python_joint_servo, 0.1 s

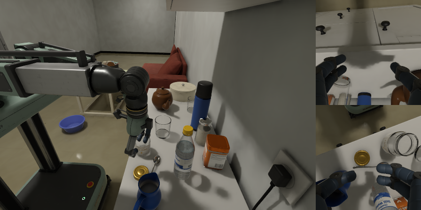R joints 7 92 178 6 -94 -79, 639 -213 132, -2 12 -99, 30 95 11, 34, tips 0 -29 130, 12 21 131, -12 21 131. L joints -5 79 14 0 -55 -92, 575 125 47, 41 -4 -91, 11 99 1, 84, tips 0 51 145, 12 -50 147, -12 -50 147. Torso joints 641. Camera 716 -583 499, -4 87 -48, 100 6 2
right.servo_j([0.119, 1.611, 0.178, 0.113, -1.641, -1.385])
right.gripper.move(0.034)
right.move_thumb(0.000, -0.029, 0.130)
right.move_index(0.012, 0.021, 0.131)
right.move_middle(-0.012, 0.021, 0.131)
left.servo_j([-0.085, 1.384, 0.014, 0.002, -0.961, -1.604])
left.gripper.move(0.084)
left.move_thumb(0.000, 0.051, 0.145)
left.move_index(0.012, -0.050, 0.147)
left.move_middle(-0.012, -0.050, 0.147)
torso.move(0.641)

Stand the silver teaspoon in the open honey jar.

right.servo_j([0.109, 1.588, 0.191, 0.090, -1.601, -0.897])
right.gripper.move(0.027)
right.move_thumb(0.000, -0.024, 0.129)
right.move_index(0.012, 0.020, 0.131)
right.move_middle(-0.012, 0.020, 0.131)
left.servo_j([0.012, 1.400, 0.021, 0.037, -1.031, -1.684])
left.gripper.move(0.085)
left.move_thumb(0.000, 0.052, 0.146)
